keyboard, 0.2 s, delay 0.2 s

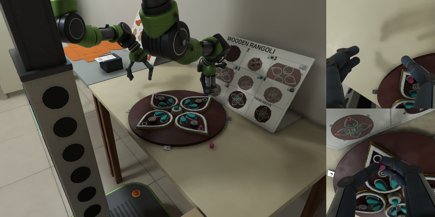R 171 528 974, 0 100 -1, 31 -1 -95, 4, tips 0 -11 145, 12 10 147, -12 10 147. L -141 523 1142, 0 100 0, 98 0 -19, 80, tips 0 49 145, 12 -48 147, -12 -48 147. Base. Camera 598, -2 53 85, 100 5 0

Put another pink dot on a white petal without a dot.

R> x4
